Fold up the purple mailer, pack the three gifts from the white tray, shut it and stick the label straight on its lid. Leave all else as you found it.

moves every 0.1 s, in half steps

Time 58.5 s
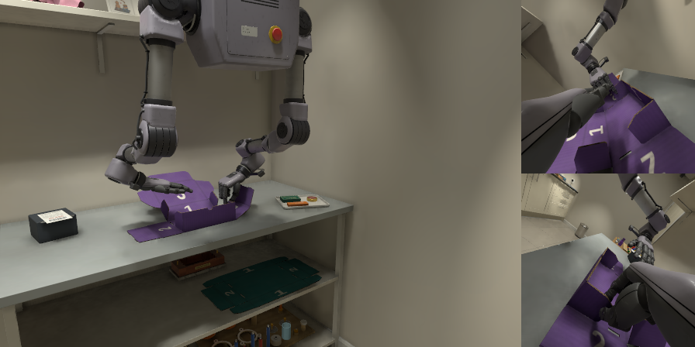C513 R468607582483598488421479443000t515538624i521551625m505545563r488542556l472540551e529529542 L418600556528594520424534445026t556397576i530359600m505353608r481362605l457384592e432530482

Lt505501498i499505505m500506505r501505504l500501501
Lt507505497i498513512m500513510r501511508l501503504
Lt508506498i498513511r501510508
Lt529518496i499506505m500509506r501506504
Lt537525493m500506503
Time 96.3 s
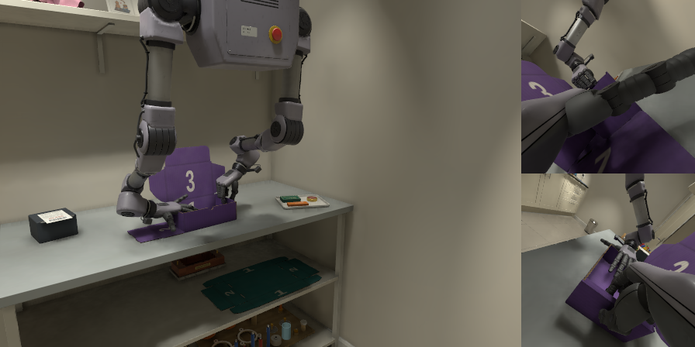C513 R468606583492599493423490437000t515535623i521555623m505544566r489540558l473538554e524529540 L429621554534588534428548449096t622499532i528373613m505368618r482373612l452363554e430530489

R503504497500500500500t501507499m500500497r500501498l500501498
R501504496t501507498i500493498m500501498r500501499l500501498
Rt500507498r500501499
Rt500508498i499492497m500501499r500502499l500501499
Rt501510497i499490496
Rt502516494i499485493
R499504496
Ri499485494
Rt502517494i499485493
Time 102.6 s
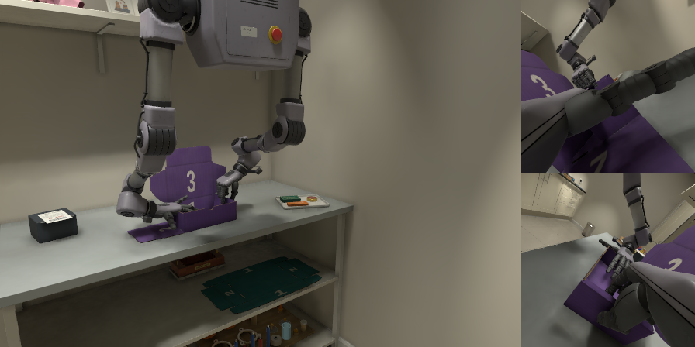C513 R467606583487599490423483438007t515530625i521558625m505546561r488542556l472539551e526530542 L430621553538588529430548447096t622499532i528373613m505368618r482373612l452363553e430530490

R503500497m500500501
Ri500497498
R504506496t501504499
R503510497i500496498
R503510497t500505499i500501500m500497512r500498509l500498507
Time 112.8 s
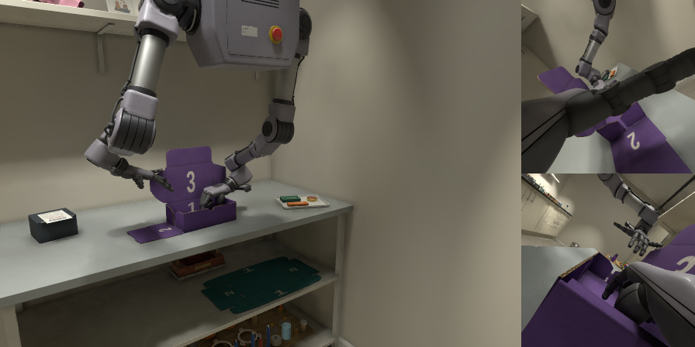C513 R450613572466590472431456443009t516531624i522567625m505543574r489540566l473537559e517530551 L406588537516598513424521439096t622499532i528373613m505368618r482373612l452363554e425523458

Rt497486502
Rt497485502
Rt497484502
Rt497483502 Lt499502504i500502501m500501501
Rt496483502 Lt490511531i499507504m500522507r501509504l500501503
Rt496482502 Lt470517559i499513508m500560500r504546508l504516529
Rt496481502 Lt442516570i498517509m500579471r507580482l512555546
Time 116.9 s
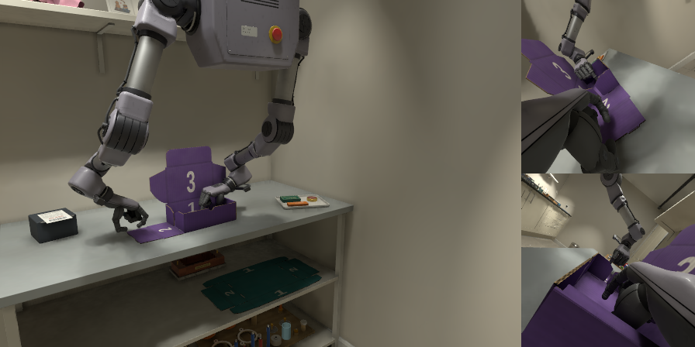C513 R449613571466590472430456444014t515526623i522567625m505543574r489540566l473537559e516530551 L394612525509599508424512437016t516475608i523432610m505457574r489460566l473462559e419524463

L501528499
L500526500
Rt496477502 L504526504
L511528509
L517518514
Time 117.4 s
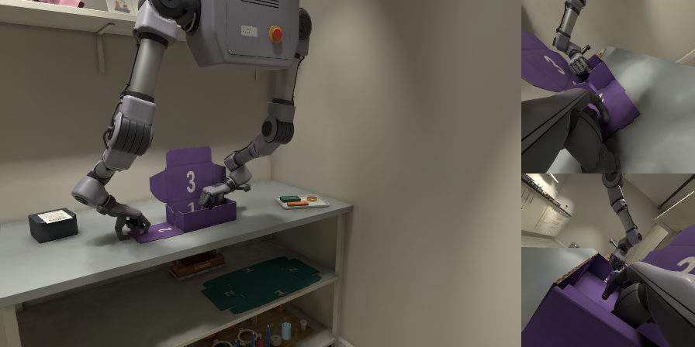C513 R449613571466590472430456444013t515527624i522567625m505543574r489540566l473537559e516530551 L395619526509599508424512437016t516475608i523432610m505457574r489460566l473462559e420526469

L518506516
L514500511
Rt495477501
L501490501
L503480500
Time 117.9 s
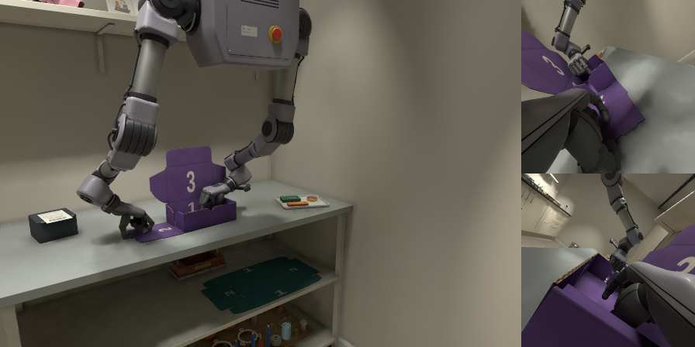C513 R449613571466590472430456444013t515527624i522567625m505543574r489540566l473537559e517530551 L397618528509599508424512437016t516476608i523432610m505457574r489460566l473462559e422526470

L504474501t499499500
L504472504
L508468509
L513466510
L518468516
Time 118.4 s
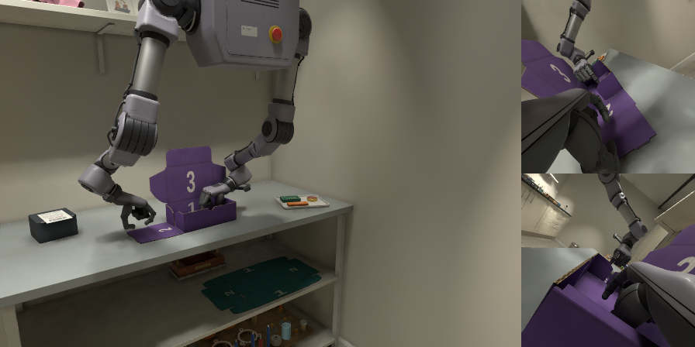C513 R449613571466590472430456444013t515527624i522567625m505543574r489540566l473537559e517530551 L399609530509599508424512437016t515476609i523432610m505457574r489460566l473462559e424525464

Rt496478501 L522470517
L524474519
L525480520
L532494527
L535510530
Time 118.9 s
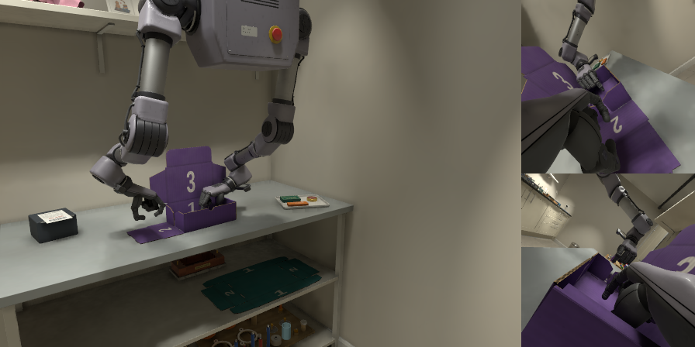C513 R449613571466590472430456444013t515527624i522567625m505543574r489540566l473537559e517530551 L407605536509599508424512437016t515475609i523432610m505457574r489460566l473462559e431526465

L527510522
hold
Rt495477501
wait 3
L501502501
hold
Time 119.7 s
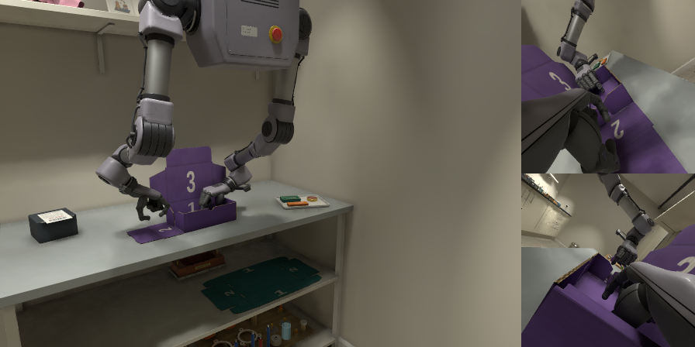C513 R449613571466590472430456444013t515527624i522567625m505543574r489540566l473537559e517530551 L409606538509599508424512437016t515475609i523432610m505457574r489460566l473462559e434527468

L501500501
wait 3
Lt501497500i500503500
Lt500496500i499505500
Lt500496500
Li500505500
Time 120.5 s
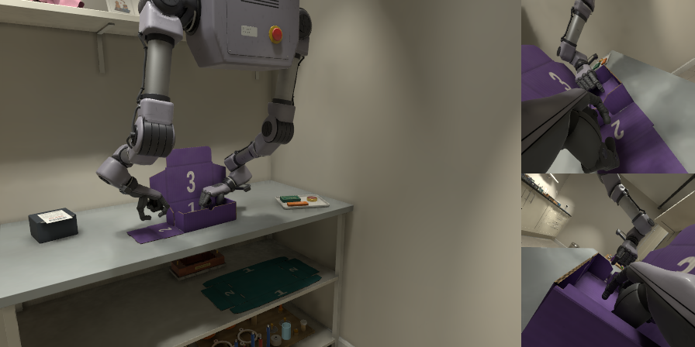C513 R449613571466590472430456444013t515527624i522567625m505543574r489540566l473537559e517530551 L409606538509599508424512437010t515472609i522436610m505457574r489460566l473462559e434527468

Lt500498500i499505500
Lt500498500i499505500
Lt500497500i499505500
Lt500497500i499505500
Lt500496500i499505500
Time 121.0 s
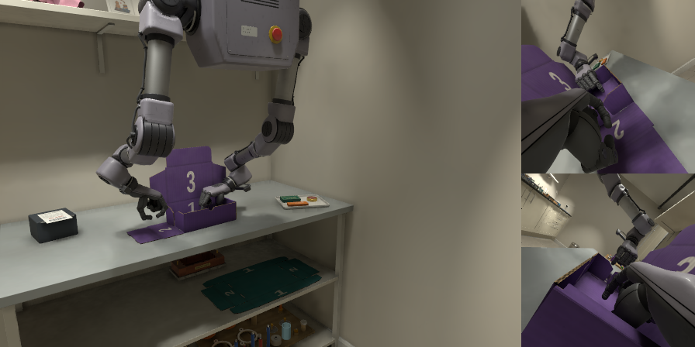C513 R449613571466590472430456444013t515527624i522567625m505543574r489540566l473537559e517530551 L409606538509599508424512437002t515468609i522444610m505457574r489460566l473462559e434527468

Lt500496500i499505500
Lt500496500i499505500
Lt500496500
Rt496478502 Lt500495500
Lt500495500
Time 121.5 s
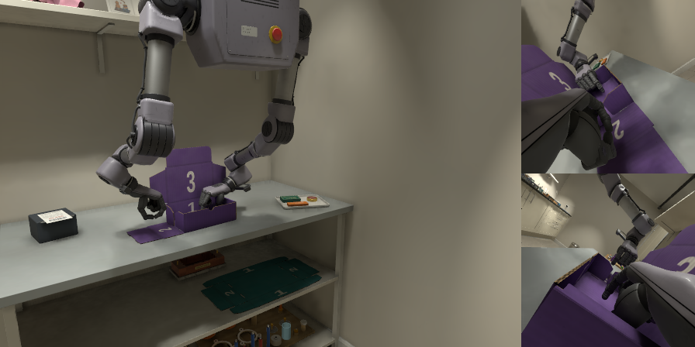C513 R449613571466590472430456444013t515527624i522567625m505543574r489540566l473537559e517530551 L409606538509599508424512437000t515462609i521450610m505457574r489460566l473462559e434527468

Lt500495499i500500499
Lt501498498i500503498m500500499r500500499
Lt501498498m500500497r500500497l500500498
L492502491t501500498i500502498
L476506478t500506500i500493500m500500499r500500499l500500499
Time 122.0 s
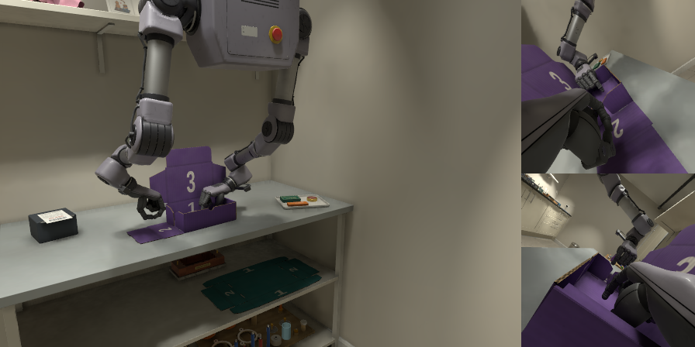C513 R449613571466590472430456444012t515528624i522567625m505543574r489540566l473537559e517530551 L408606537509599508424512437000t515461608i521450609m505456572r489460563l473462558e433527468

Rt495477501 L464508468t500512500i501485500m500500502r500500502l500500501
L459508467t500514502i502483501l500500502
L458508466t500510501i501489500m500500502r500500502
Rt495477500 L459508467t500504500
L465514470t500501499
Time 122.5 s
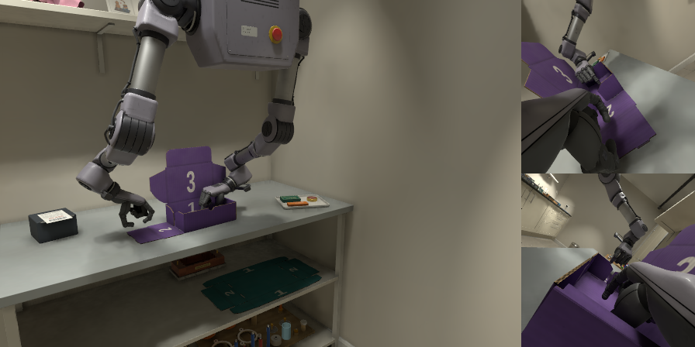C513 R449613571466590472430456444013t515527624i522567625m505543574r489540566l473537559e517530551 L397608528509599508424512437015t515475609i523432609m505457574r489460566l473462559e423525463

L475524477
L485530487
L493534496
L501534501
L508532506
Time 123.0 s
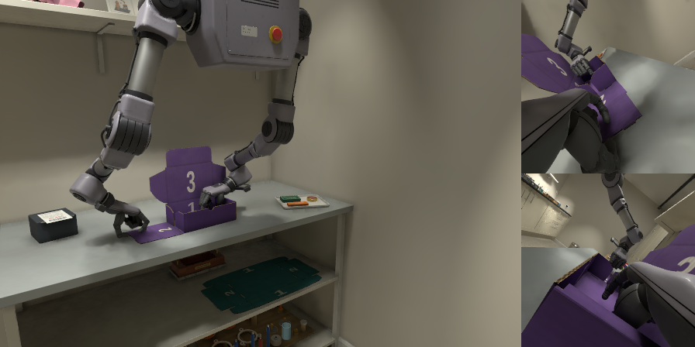C513 R449613571466590472430456444013t515526623i522567625m505543574r489540566l473537559e516530551 L394617526509599508424512437016t515475608i523432609m505457574r489460566l473462559e419525467

Rt496478502 L510526507
hold
hold
hold
L503502500
L506504503
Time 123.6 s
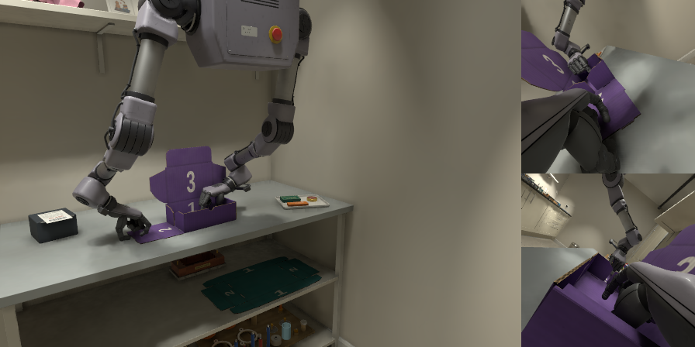C513 R449613571466590472430456444013t515527624i522567625m505543574r489540566l473537559e517530551 L395619526509599508424512437015t515475608i523432609m505457574r489460566l473462559e420526469

L511504509
L518502513
L515502510t500501501
Rt495479501 L507502504
L506492503
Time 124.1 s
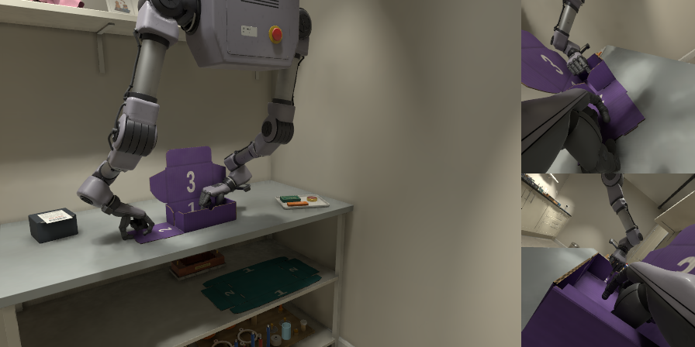C513 R449613571466590472430456444013t515527624i522567625m505543574r489540566l473537559e517530551 L397619528509599508424511437016t515476608i523432609m505457574r489460566l473462559e422527470

L506482503t500500501
Rt495479502 L506474503
L506472503
L506482503
Lt501497499
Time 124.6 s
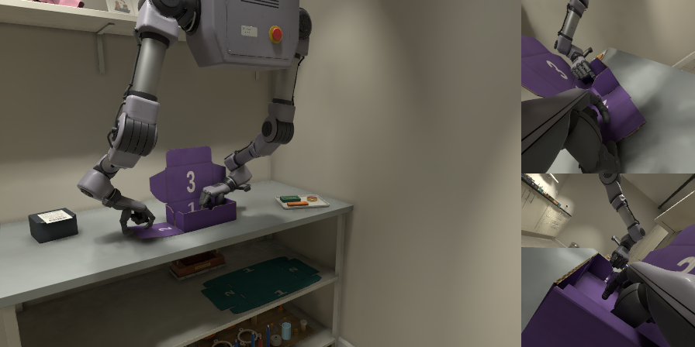C513 R449613571466590472430456444013t515527624i522567625m505543574r489540566l473537559e517530551 L398614529509599508424512437018t515478610i523432609m505457574r489460566l473462559e423526466

hold
Rt495478501 L501500501t501496498
L503498503t501495498
L508484506
L514470511t501495498
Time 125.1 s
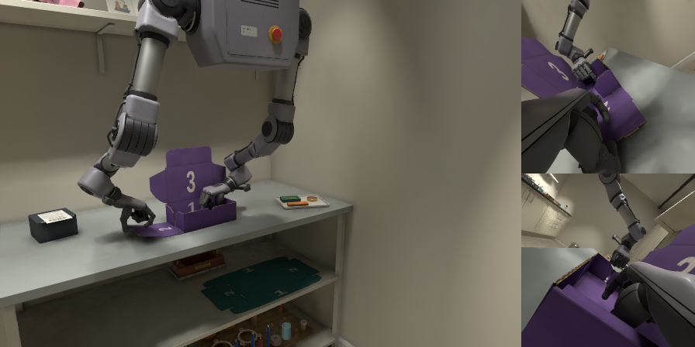C513 R449613571466590472430456444013t515527624i522567625m505543574r489540566l473537559e517530551 L399611529509599508424512437018t515478609i523432609m505457574r489460566l473462559e424526465

L518466516t501494498
L524470519
L528476523t500493498
L532482524
L538496530
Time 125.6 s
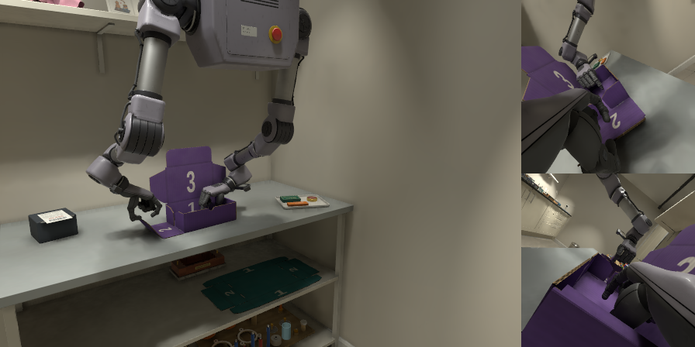C513 R449613571466590472430456443013t515526624i522567625m505543574r489540566l473537559e517530551 L404604534508599508423511437016t516475606i523432609m505457574r489460566l473462559e429526464

L543510536
L536516529t500495502
Lt499498505
Lt498504508
Lt498510510
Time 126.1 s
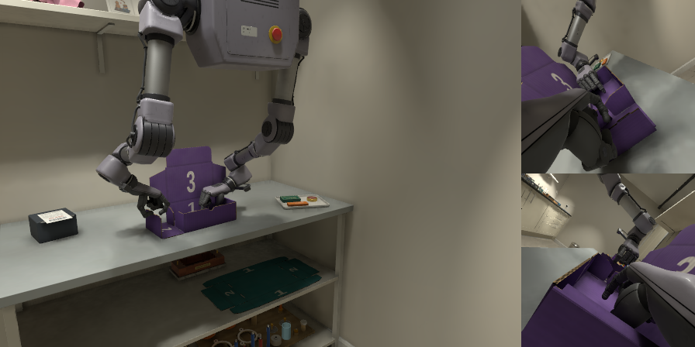C513 R449613571466590472430456444013t515527624i522567625m505543574r489540566l473537559e517530551 L409604538509599508424512437003t517462600i523432609m505457574r489460566l473462559e434527468

Lt497514511
Rt495478500 Lt497518512
Lt496520512
Lt496522511
Lt497510508i500503500
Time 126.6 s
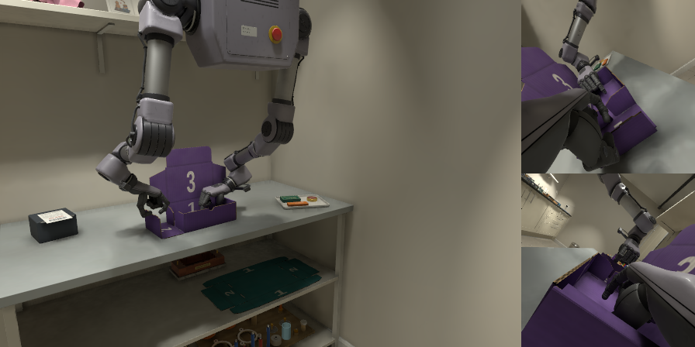C513 R449613571466590472430456444014t515526623i522567625m505543574r489540566l473537559e516530551 L409603538509599508424512437009t518468603i523432609m505457574r489460566l473462559e434527468

Rt495480502 Lt498506506i500505500
hold
Lt498505506i500505500
Lt498505507i500505500
Lt498505507i500505500
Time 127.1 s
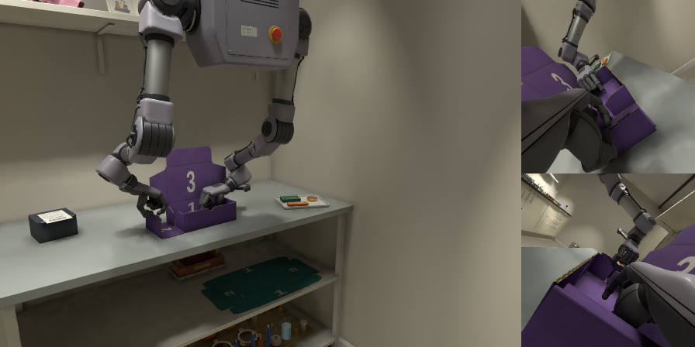C513 R449613571466590472430456444013t515527623i522567625m505543574r489540566l473537559e517530551 L409604538509599508424512437000t517462600i522440610m505457574r489460566l473462559e434527468

Rt494480502 Lt498505508i500505500
Lt498504508i500505500
Li500505500
Lt498505508i499505500
Lt498505508i500500499
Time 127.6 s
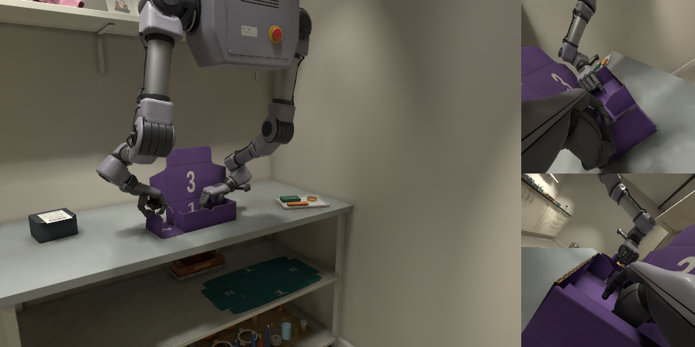C513 R449613571466590472430456444013t515527624i522567625m505543574r489540566l473537559e517530551 L409604539509599508424512437000t517458601i522445611m505457574r489460566l473462559e434527468

Lt498505508
Rt495479502 Lt498504508i500500499
hold
Lt498505508i500502499
hold
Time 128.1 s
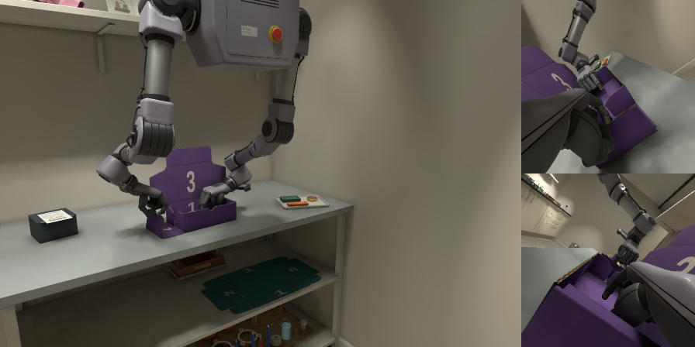C513 R449613571466590472430456444012t515528624i522567625m505543574r489540566l473537559e517530551 L409604539509599508424512437000t517454601i522441611m505457574r489460566l473462559e434527468

Rt495478501 Lt498505507
Li500503498
hold
Li500503498
Rt495477500
Li500502499
hold
Lt498510507i500504498
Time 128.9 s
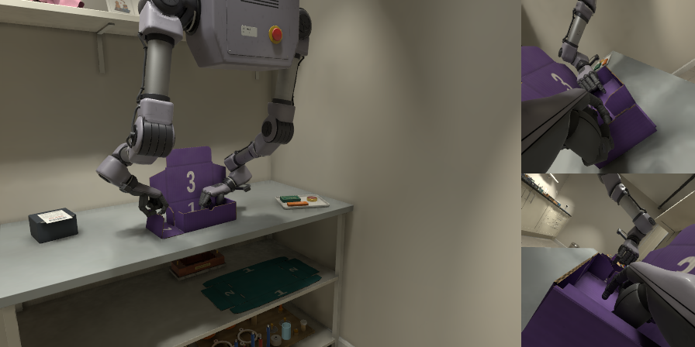C513 R449613571466590472430456444013t515527623i522567625m505543574r489540566l473537559e517530551 L409604539509599508424512437000t517453601i522440611m505457574r489460566l473462559e434527468

Lt498507506i499507496m500500498r500500498l500500499
Lt499504505i499509495m500500497r500500497l500500497
Li499509495m500500497r500500497
Rt495478502 Lm500500497r500500497l500500498
Lm500500497r500500497l500500498
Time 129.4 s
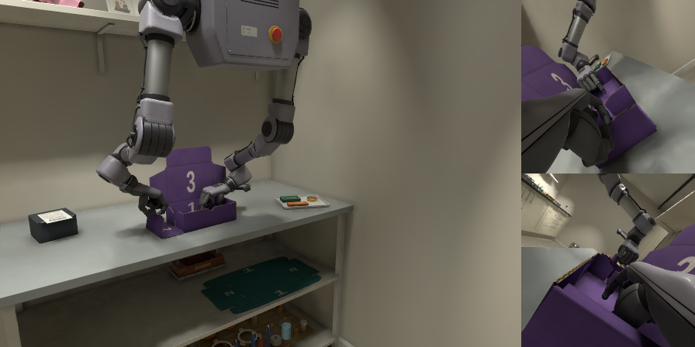C513 R449613571466590472430456444013t515527623i522567625m505543574r489540566l473537559e517530551 L409604539509599508424512437000t517454600i522441610m505456570r489460562l473462556e434527468

Rt495479502 Lm500500497r500500497l500500498
hold
L497508491m500500497r500499497l500499498
L486500486
L483490486m500500497r500499498l500499498
L493476496
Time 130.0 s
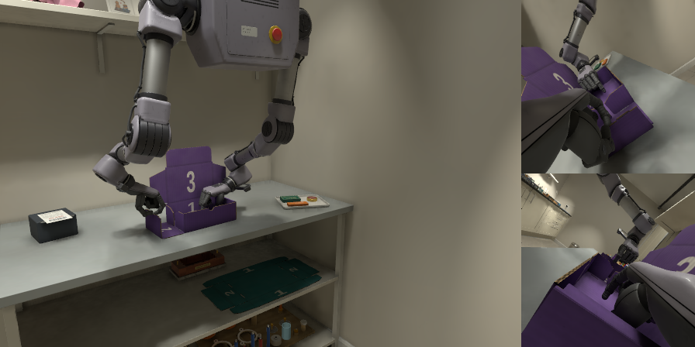C513 R449613571466590472430456444013t515527624i522567625m505543574r489540566l473537559e517530551 L407603537509599508424512437000t517456603i522444609m505456565r488459557l473461553e432527466

Rt495478501 L508466509t499499502m500499498r500499498l500499498
L517464514t500497500i500504499m500499498
L521466516t499504503i500498502m500500504r500501504l500501503
L524470519t500501503i500502502m500501511r500502510l501502508
L524476522t500503502i500500501
